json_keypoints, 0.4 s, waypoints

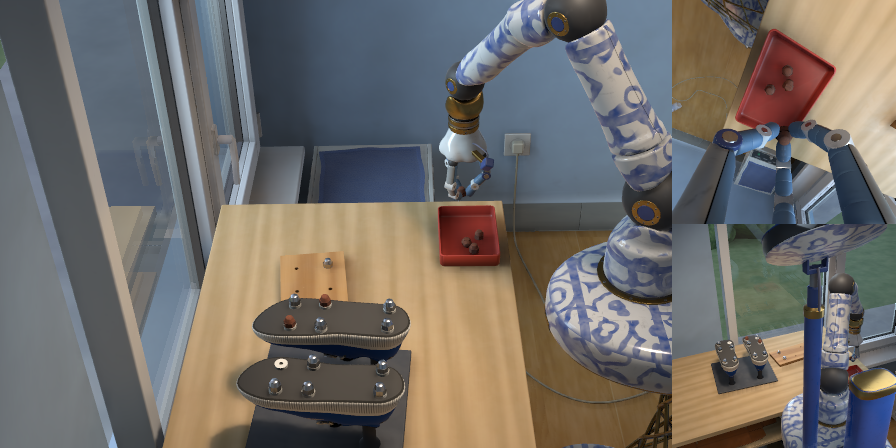R 363 -283 119, 0 -1 -100, 100 -4 0, 13, tips 0 -14 146, 13 7 146, -13 7 146. Base. Camera 473 1354 1278, 7 -80 -60, -100 -5 -6
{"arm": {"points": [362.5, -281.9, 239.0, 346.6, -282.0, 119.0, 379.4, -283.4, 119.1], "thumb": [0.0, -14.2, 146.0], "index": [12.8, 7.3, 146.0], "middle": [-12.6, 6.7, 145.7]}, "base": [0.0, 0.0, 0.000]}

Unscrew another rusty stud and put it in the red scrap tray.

{"arm": {"points": [364.7, -281.2, 176.9, 355.1, -281.5, 56.9, 375.1, -282.3, 57.0], "thumb": [0.0, -3.7, 140.5], "index": [1.3, -1.2, 139.0], "middle": [-1.1, 0.3, 139.2]}, "base": [0.1, -0.1, 0.000]}
